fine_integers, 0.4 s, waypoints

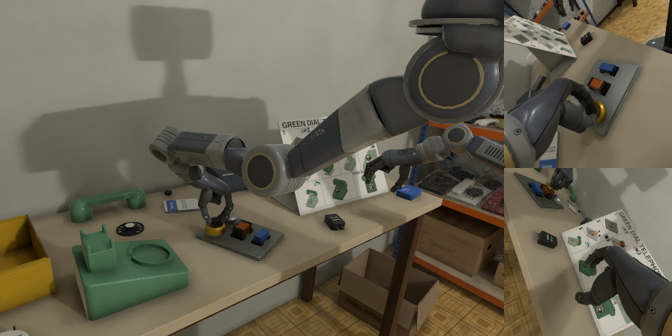R 401 -220 113, 36 -1 -93, 74 61 28, 63, tips 14 7 125, 24 85 125, 6 86 126, -9 40 66, -21 39 59. L 566 260 53, -1 0 -100, 14 99 0, 20, tips 15 -29 124, 24 -63 124, 6 -63 125, -10 -43 56, -22 -42 51. Base. Camera -121 680 489, 74 -58 -34, -60 -80 5
40073,-22002,11287,12403,25111,2161,6295,1448,750,12453,2384,8525,12533,618,8565,12557,-949,4027,6621,-2142,3889,5934,56568,25996,5282,-2235,-31286,-1,1964,1530,-2854,12374,2363,-6344,12440,616,-6291,12466,-974,-4258,5604,-2213,-4233,5080,0,0,0

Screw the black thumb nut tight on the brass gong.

40069,-22006,11292,12406,25110,2177,6339,1453,743,12453,2382,8622,12529,615,8579,12560,-951,4030,6635,-2066,3953,5959,56552,25910,5175,6942,-30644,-83,2290,1512,-2843,12395,2354,-6525,12441,616,-6591,12466,-982,-4275,5590,-2183,-4235,5071,-1,-3,-1
